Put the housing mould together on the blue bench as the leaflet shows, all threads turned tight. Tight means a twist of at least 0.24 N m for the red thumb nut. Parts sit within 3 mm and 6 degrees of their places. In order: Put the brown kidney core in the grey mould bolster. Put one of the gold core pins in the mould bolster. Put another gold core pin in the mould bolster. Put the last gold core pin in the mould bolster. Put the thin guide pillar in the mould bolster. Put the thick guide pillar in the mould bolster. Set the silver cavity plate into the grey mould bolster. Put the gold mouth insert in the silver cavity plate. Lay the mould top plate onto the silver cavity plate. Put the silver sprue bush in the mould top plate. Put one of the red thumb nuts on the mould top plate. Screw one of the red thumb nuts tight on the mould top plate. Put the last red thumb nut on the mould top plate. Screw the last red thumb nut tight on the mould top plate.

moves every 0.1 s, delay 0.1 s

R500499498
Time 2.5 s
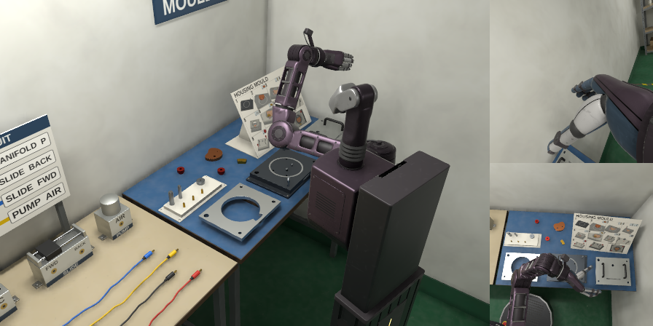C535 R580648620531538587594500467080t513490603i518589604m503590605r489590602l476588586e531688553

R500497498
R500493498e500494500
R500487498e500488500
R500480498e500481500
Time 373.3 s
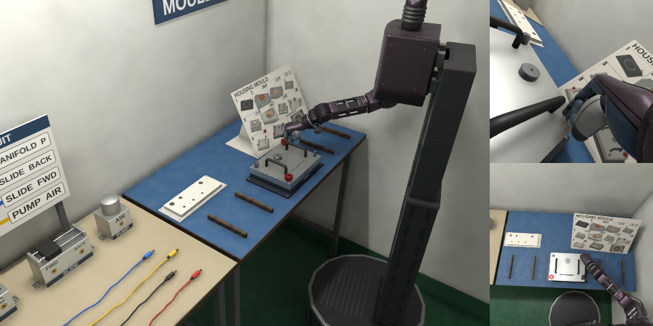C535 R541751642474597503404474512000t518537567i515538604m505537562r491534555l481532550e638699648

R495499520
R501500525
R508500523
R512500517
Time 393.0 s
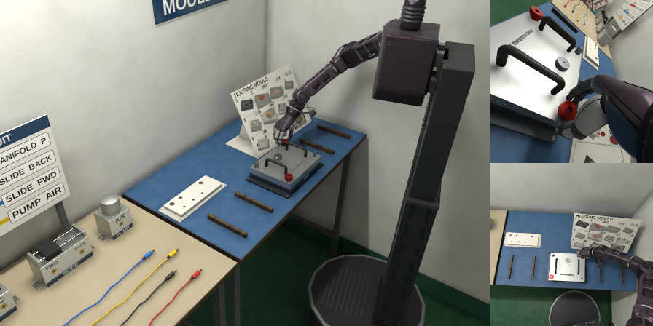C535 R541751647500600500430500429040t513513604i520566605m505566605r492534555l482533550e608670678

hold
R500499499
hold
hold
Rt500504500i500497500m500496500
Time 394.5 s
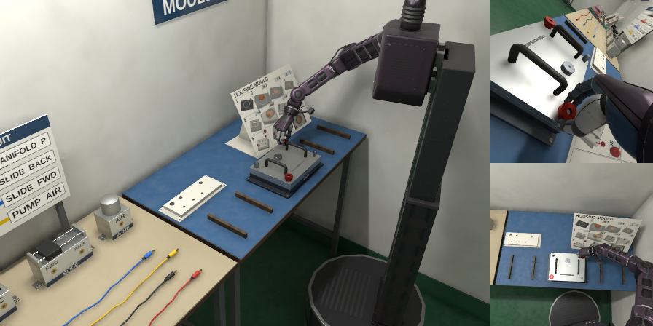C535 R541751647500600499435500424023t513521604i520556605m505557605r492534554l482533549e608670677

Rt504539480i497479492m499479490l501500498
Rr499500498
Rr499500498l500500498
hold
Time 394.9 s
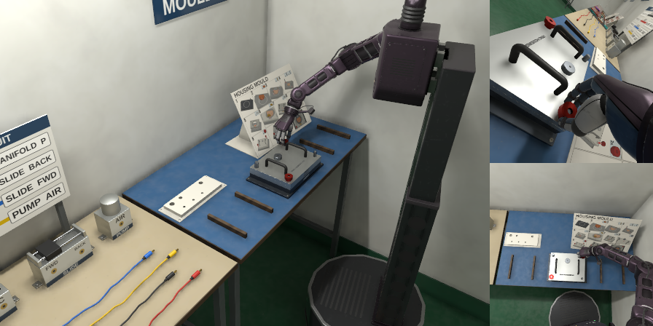C535 R542751647500600499435500424021t514522604i520556605m502556605r492534552l483533547e608670677

Rr500500498l500500498
hold
R499499500501506500500r500501498l500501498
R499499500501515500500
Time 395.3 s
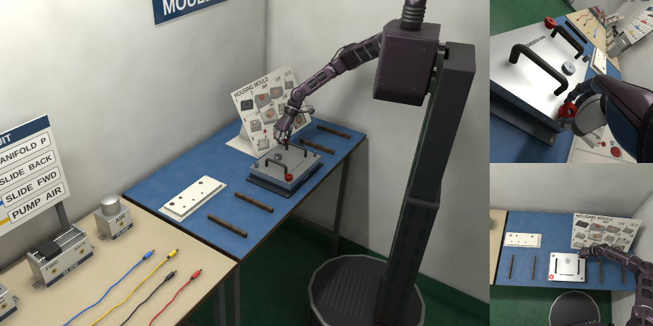C535 R542751647500600499435500424021t514522604i520556605m501556604r492534549l482533545e608670677

R499499500501522501500
R500499500501525501500
R499499500500520501500t502539480r500501499l500501499
R499499500500511500500
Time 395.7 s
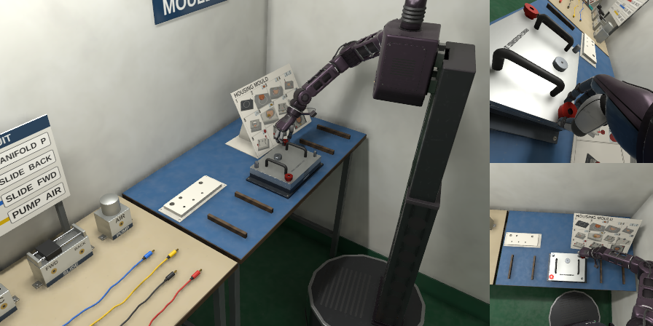C535 R541751647500600501415500447021t514522604i520556605m501556605r492535548l482534543e610669680

R499499500500504500500
R499499500
hold
hold
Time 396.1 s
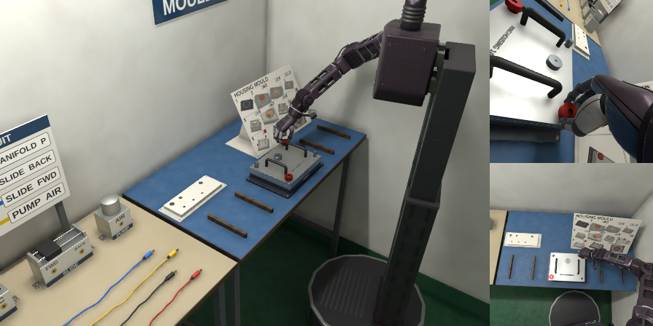C535 R541751647500600500412500452021t513522604i520555605m501556605r492535547l481535543e611669679

R499499500500505500500
R499499500500511500500
R500499499500520500500
R499499500501526500500
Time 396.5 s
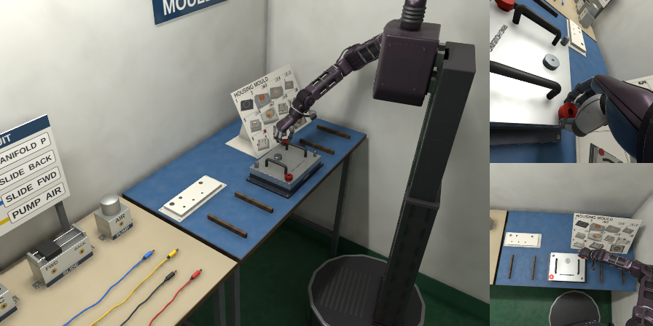C535 R541751646500600500406500465021t511522604i520555605m501556605r492535547l481535543e615674678

R499499501501525501500
R499499502501518501500m503478489r500501499
R499499502501510500500
hold
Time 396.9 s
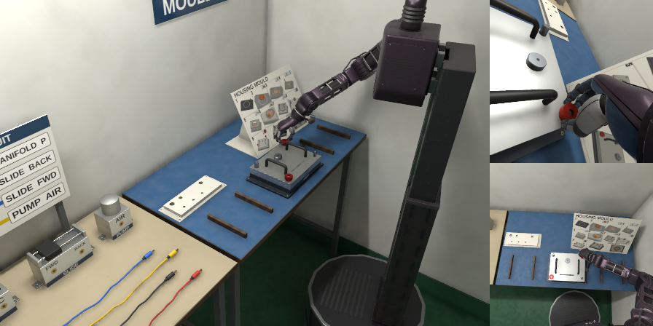C535 R541751646500600500400500490021t507522604i520553604m502557605r492536547l481535543e621681673

hold
R500499502500505500500t510539480
R500499502500509500500
R500499502501514500500
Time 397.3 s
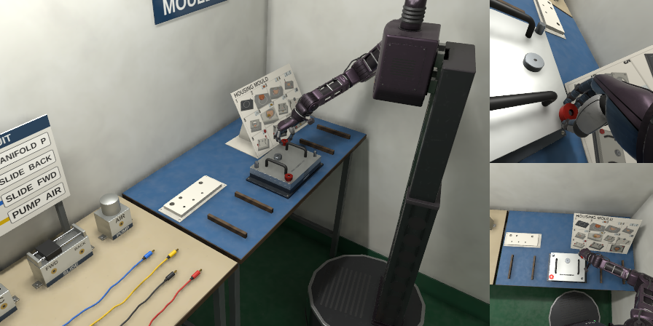C535 R541751646500600500400500497020t507522604i521553604m501557605r492536547l481535543e622682672

R500499502501518500500e504510490
R500499501501517500500t511539479i495480491
R500499501501513500500
R500499502
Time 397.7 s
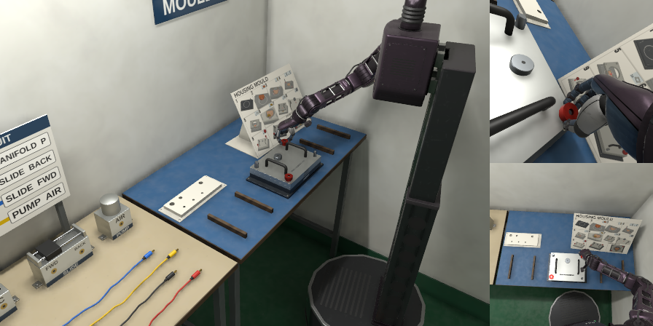C535 R541751646500600500402500518020t504522603i519554605m500556605r492536547l481535543e623686668

R501499503500503499500t516539480i498480492m504477488
R501499504
hold
R501499501501501500500t515539479i496479490m501479489
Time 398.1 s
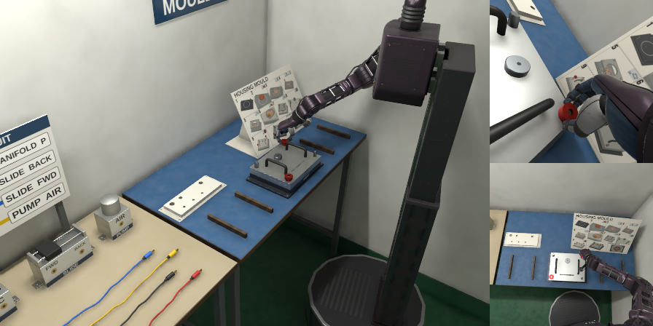C535 R541751647500600500402500520020t507522604i521555605m504556605r492536547l481535543e623686668

R501499500501504500500
R501499501501508499500
R501499503501510499500t515539478i499479491m505478488
R501499504501511500500
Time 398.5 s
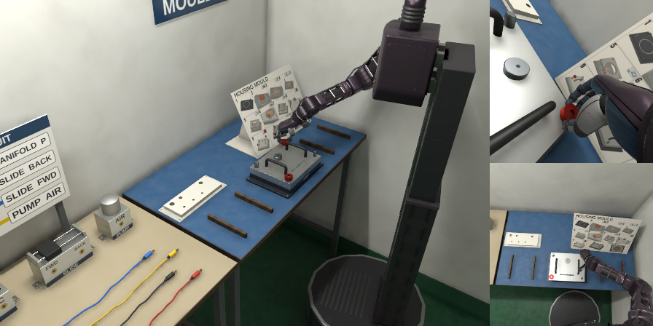C535 R541751646500600500404500528020t506522603i518555605m500556605r492536547l481535543e624688666

hold
Rt515539478i496478490m501479489
R500499501500501499500
hold
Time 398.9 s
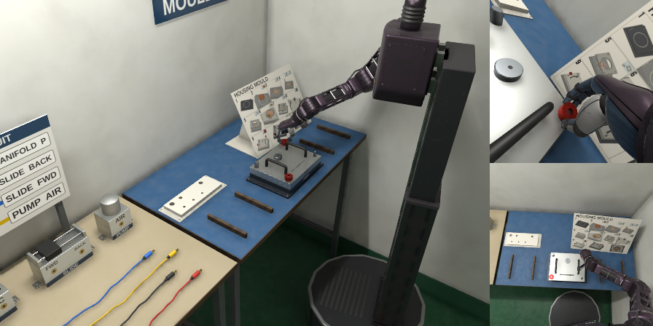C535 R541751647500600501406500534021t509522604i522555605m507556605r492536547l481535543e624689664

Rt514540478i495476489m497480491
Rt509533486i497482493m497487495
Rt503512497i500493498m499495498
Rt500499500i503500500m502501500
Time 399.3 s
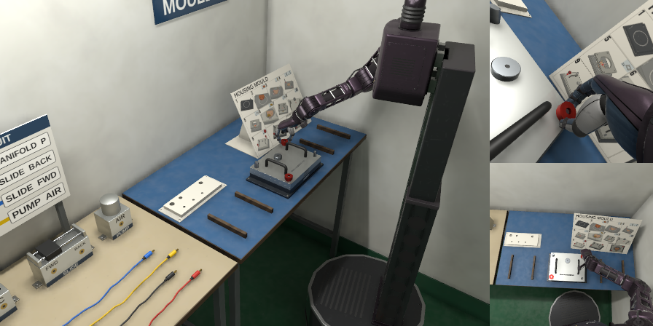C535 R541751647500600500406500534022t511521604i519556605m507556605r492536547l481535543e624689665

Rt500497500i502503500m502503500
Rt501496500i501505500m501505500
Rt502491500i500511500m500510500r500499504l500499503
R501500498t502493500i499507500m498510499r500499503
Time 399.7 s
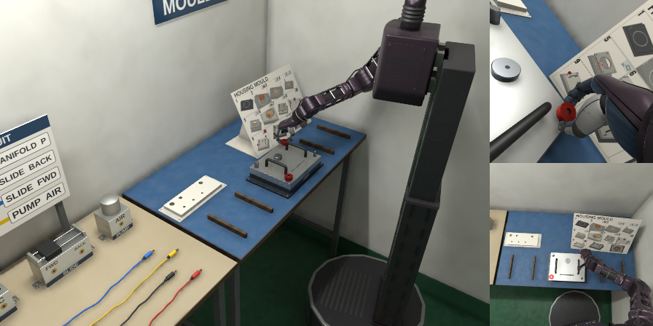C535 R541751647500600500406500534034t511516604i521562605m509562605r492536547l481535543e623689664

Rt501496500i499503500m497505500r500498506l501498505
R500500500500499500500t501500500m497500500r500500503l500500503
R500500499500493500500t500501500r500501503
R500500499500485500500r500500502l500500501
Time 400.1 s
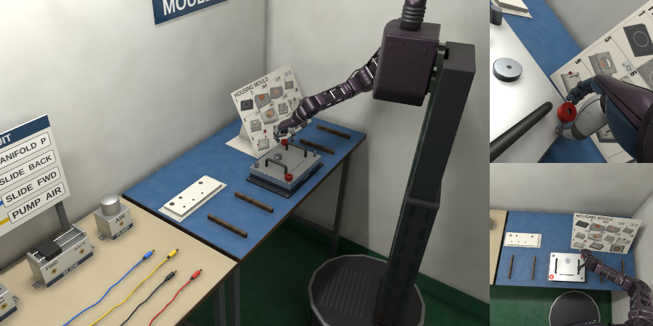C535 R541751647500600500405500530041t513512604i520566605m505567605r492535553l481534548e624688665

R500500499500474500500m500499500
R500500500500465500500r500499502l501499502
R500500499500460500500
R500499499500460500500
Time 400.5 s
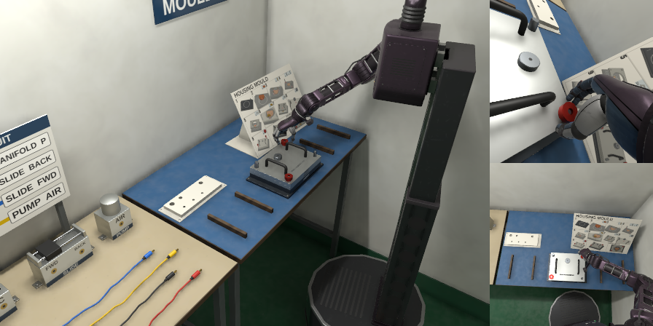C535 R541752646500600501401500486040t512512604i520565605m505566605r492534555l482533549e620680674

R500498500500468500500
R500498501500478500500e476472514
R500499500499488500500
hold
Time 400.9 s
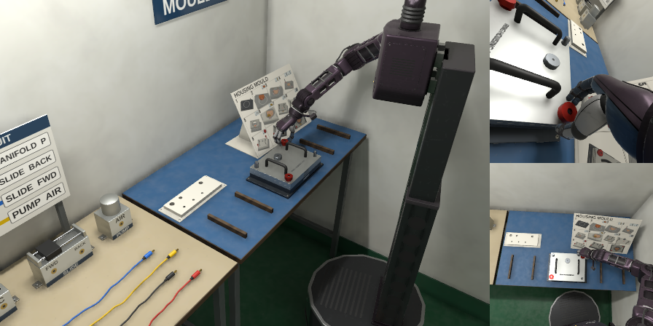C535 R541751647500600501411500454040t512512604i520565605m505566605r492534555l482533550e611669680

hold
hold
hold
Rt500505500i500495500m500495500
hold
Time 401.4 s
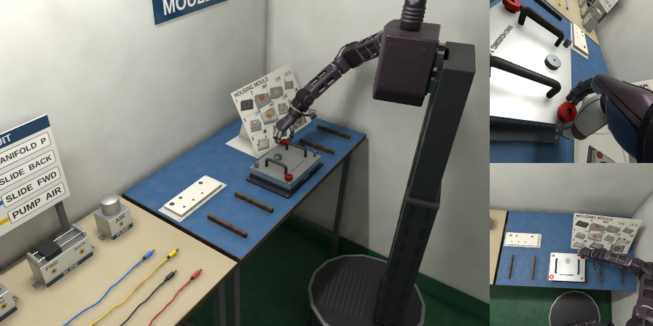C535 R541751647500600500412500453038t512513604i520564605m505565605r492534555l482533550e611669680

Rt500505500i500495500m500495500
Rt500504500i500496500m500495500
Rt500503500i500496500m500495500
Rt500503500i500496500m500495500
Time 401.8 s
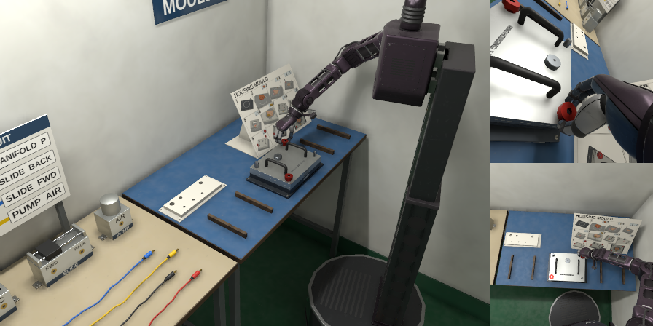C535 R541751647500600500412500453027t512518604i520558605m505558606r492534555l482533550e611669680

Rt500499500i500498500m500500499
Rt501515496i499493498m500493497r500500499l500500499
Rt503531489i498486496m499485494r500500497l500500498
Rt505541480i497480492m499480491
Rt504533486i498484494m499484493l501500498
R501499498t504527489i498486495m500487494r500500498l501501498
Rr500500498
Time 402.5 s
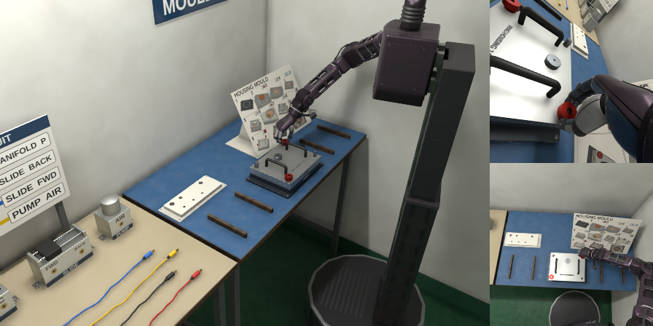C535 R541751647500600500412500453022t512522604i520557605m505556605r492534552l482533547e611669680

Rr500500498l500500498
Rt504531487i498483495m499484494r500500498l500500498
Rt504533485i498482494m499483493r500500498
R501499498501503500500t505536483i498480493m499482492r500500498l500500498
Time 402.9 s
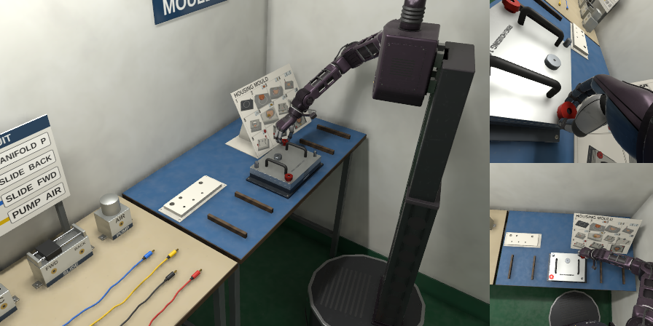C535 R541751647500600500412500453022t512522604i519557605m505557605r492534550l482534545e611669680

R501499498501507500500r500501498l500501499
R501499498500511500500t506538481i498480492m500481491l500501499
R500499499500514500500
R500500499500517500500
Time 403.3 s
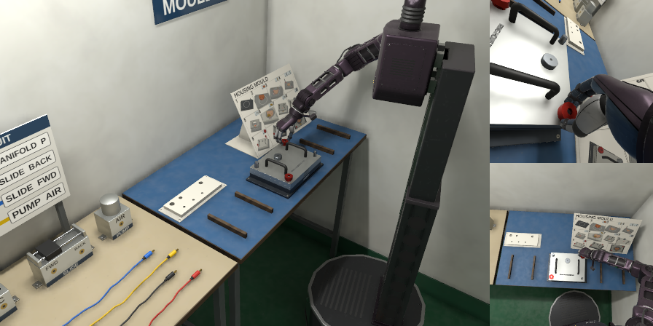C535 R541751647500600500406500465022t509522604i520556605m506557605r492535548l482535543e615673678

R501499499500517500500t509538481r499501499
R501499499500514500500
R500499500501510500500t513538480i497482493m498480490
hold
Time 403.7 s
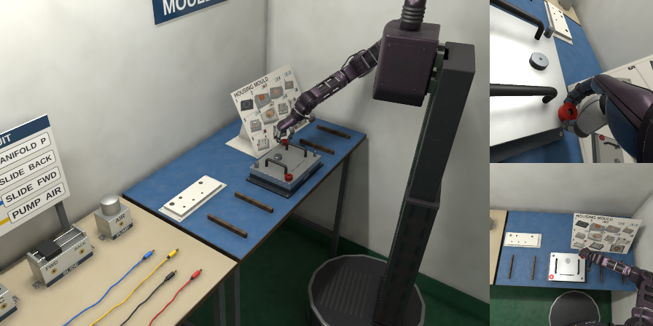C535 R541751647500600500401500484021t505522603i521555604m508557605r491536547l482535543e620679675

hold
Rt515537480m494478489
hold
Rt516538480
R501499498500501500500
R501499498500502500500t517538479i495482493
R501499499500504500500
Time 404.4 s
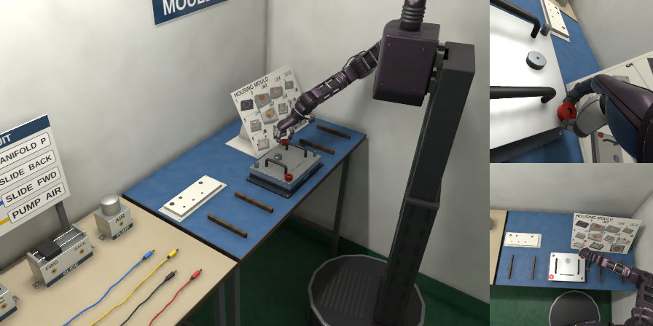C535 R541751647500600500401500486021t507522603i522555605m510557605r491536547l482535543e620679675

R501499499500508500500
R501499499500512500500t518539478m494477488
R501499499500513500500
R500499499500511500500
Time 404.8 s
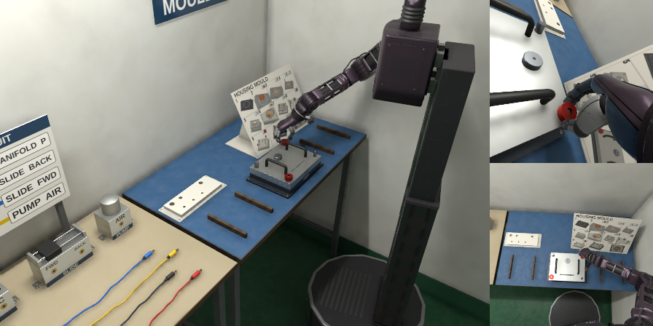C535 R541751647500600500400500497021t506523603i521555605m509557605r491536547l482535543e622682672

R500499499501508500500
hold
hold
Ri496481492m497477489
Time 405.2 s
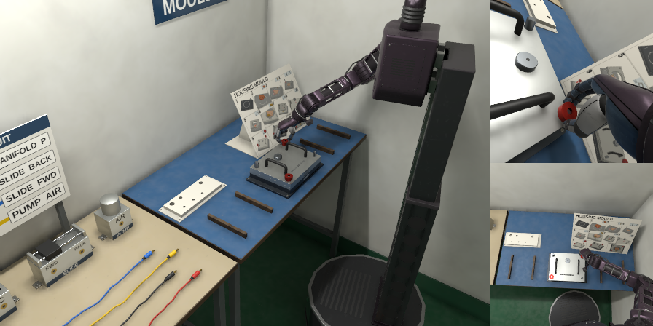C535 R541751647500600500400500504020t505523603i521555605m507557605r491536547l482535543e623684671

hold
Ri496480492m498479490
Rm502483492
R500499497500505500500i494477490m504491496
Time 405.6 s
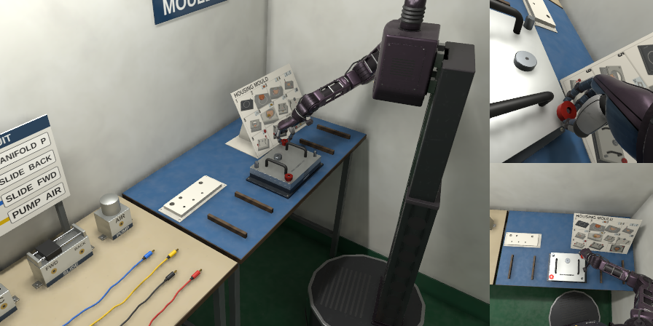C535 R542751647500600501400500504017t507524603i523556605m499551603r491536547l482535543e623683671

R500499497500508500500
R499499495499509500500t517536479i492474488m502489495
R499499495500509500500m501487494
R499499495500507500500
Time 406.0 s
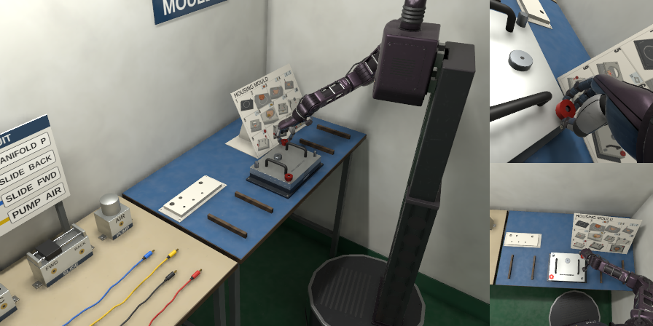C535 R542751648500600500401500513017t508525603i525557605m503553604r491536547l482535543e624685669

hold
hold
Rt514529486i492479491m501490495
Rt506510498i497493499m501496499
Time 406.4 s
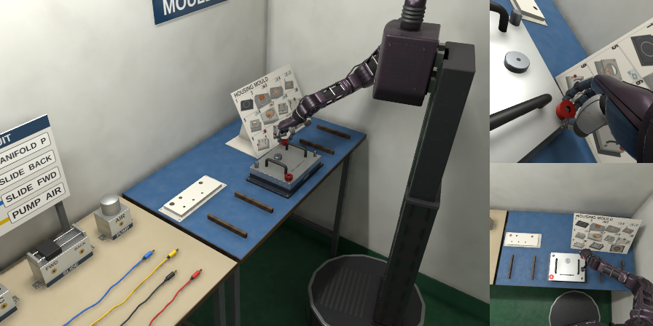C535 R542751648500600501401500517017t507525603i524557605m503553604r491536547l482535543e624686668

Rt501499500i501501500m500501500
Rt502497500i502503500m500503500
Rt502496500i501505500m500505500
Rt505486501i500514500m501515501r500500501l500499501
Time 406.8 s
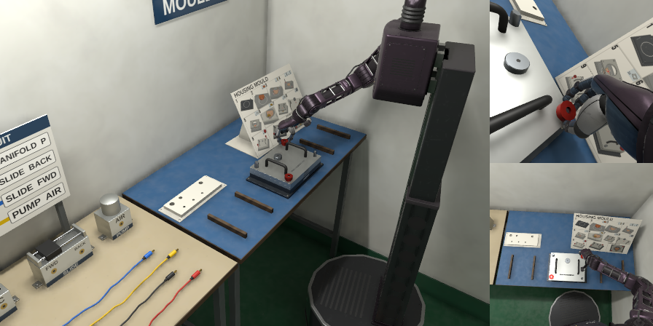C535 R541751647500600501402500518025t505520603i525560605m502557604r491536547l482535543e624686668

Rt507485501i497509500m501517500r500498505l500499504
Rt506490501i496505500m503511500r500499504
Rt503498500i496500500m502502500
Rr500500502
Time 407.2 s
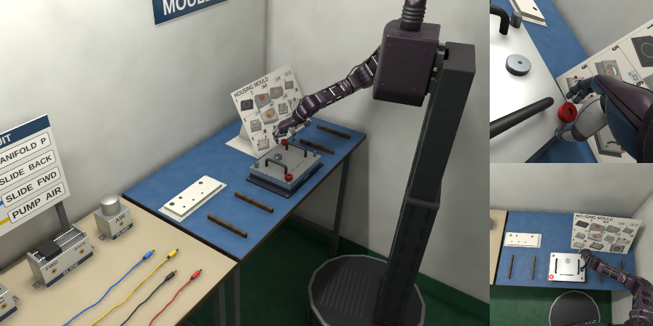C535 R541751647500600500402500518050t513508604i521569605m505571605r491535551l482534547e623686668

R500499499t500502500m500497500l500500501
R500496499r500500502l500500501
R500491499m500499500r500500502l500500501
R500484499501500501500l500500501
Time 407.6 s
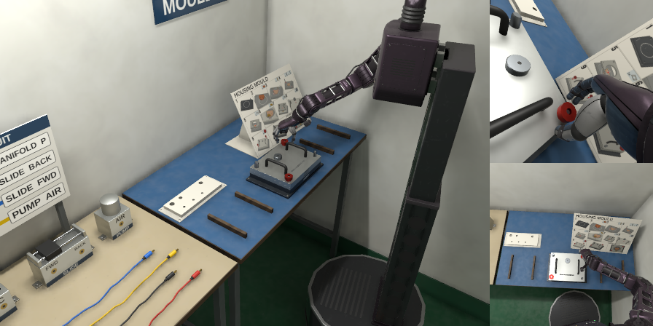C535 R541750647500600500402500518046t513510604i520569605m505568605r491534554l481534548e624686669

R501478499502500503500
R502474498505499506500r500500501l501500501
R504472497507499509500e512496506
R505473496510500513500e516499503
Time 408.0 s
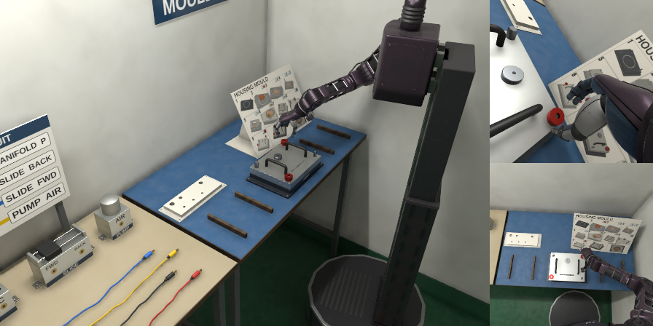C535 R542740647492599506402491517046t513510604i520569605m505569605r491534555l482534549e627684671

R506474496511500516500r500499501l500499501
R508475495512500517500
R511477495512500516500
R515480494512500516500
